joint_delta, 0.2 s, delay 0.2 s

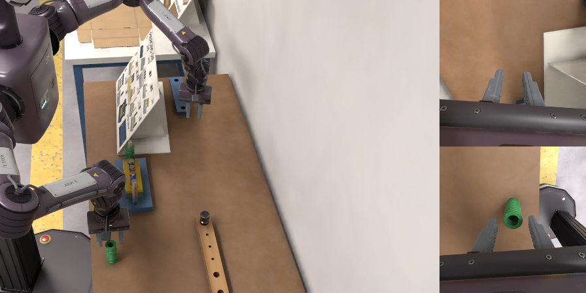R joints 101 62 -125 123 -66 -9 41, 358 -256 105, 0 0 -100, -96 -29 0, 47. L joints 105 42 -125 86 -66 13 43, 536 282 152, 0 0 -100, -100 0 0, 29. Torso joints 851. Base. Camera 639 -1131 1401, 0 71 -70, 99 8 8

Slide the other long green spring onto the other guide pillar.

R423484512460542461473500 L501501500501499500500500 B500500500
